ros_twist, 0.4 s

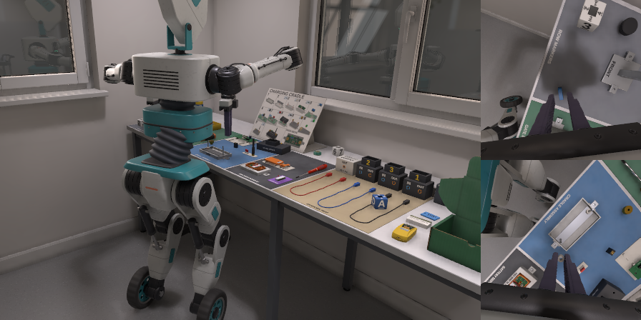R 282 -114 124, 1 -1 -100, 98 20 0, 14. L 504 471 54, 0 0 -100, 100 9 0, 28. Base. Camera -1330 -955 614, 85 41 -32, 44 -90 2

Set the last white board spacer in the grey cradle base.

right_twist: {linear: {x: -0.015, y: 0.046, z: -0.076}, angular: {x: -0.01, y: 0.00, z: 0.36}}
right_gripper: {position: 0.008}
left_twist: {linear: {x: 0.000, y: 0.000, z: 0.000}, angular: {x: 0.00, y: 0.00, z: 0.00}}
left_gripper: {position: 0.028}
cmd_vel: {linear: {x: 0.000, y: 0.000}, angular: {z: 0.000}}
